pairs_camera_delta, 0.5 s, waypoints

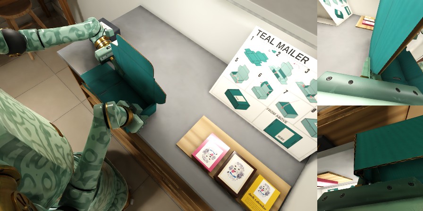R -58 42 707, 41 5 91, -66 -67 34, 9. L -146 -142 768, 58 81 6, -75 56 -34, 3. Base. Camera 675, 4 -48 -88

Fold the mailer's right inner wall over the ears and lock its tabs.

R: position x=+0 y=+3 z=+11 rotation rx=+0.4 ry=+0.3 rz=+0.4 grip=-1 | L: position x=+0 y=+5 z=+4 rotation rx=+0.5 ry=-0.4 rz=+1.0 grip=-3 | base forward=+0 left=+0 turn_left=+0.0
